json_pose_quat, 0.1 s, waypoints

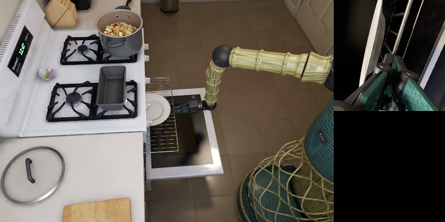R 697 -558 231, 98 -1 -21, -21 1 -98, 0. Camera 866 453 1628, -6 -58 -81, -100 7 2
{"arm": {"position": [0.697, -0.558, 0.231], "rotation": [0.445, -0.546, 0.553, -0.446], "gripper": 0.000}}

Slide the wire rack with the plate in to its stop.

{"arm": {"position": [0.777, -0.564, 0.231], "rotation": [0.445, -0.545, 0.550, -0.450]}}
